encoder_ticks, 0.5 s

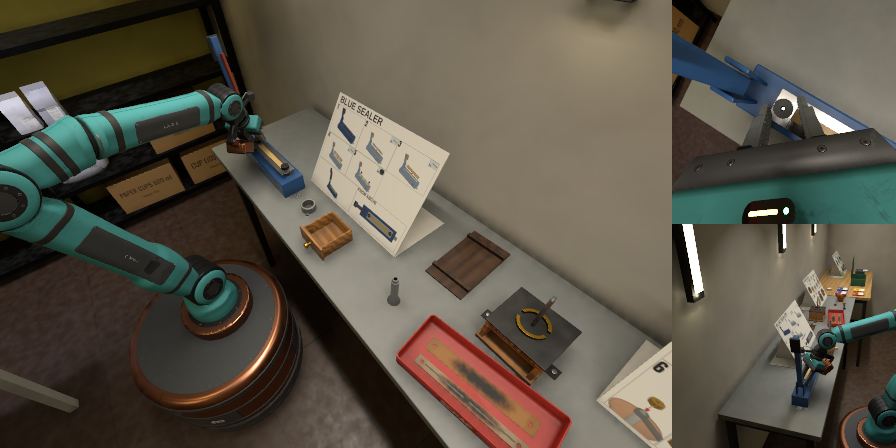R joints -4 -24 128 13 48 154, 504 71 99, 46 20 -87, 41 -91 0, 36. Base. Camera -87 -796 710, 50 46 -74, 60 -80 -9
1998,1773,3505,2195,2598,3799,36,0,0,2048

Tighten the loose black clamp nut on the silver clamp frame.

2107,1864,3442,2406,2854,3069,36,0,0,2048
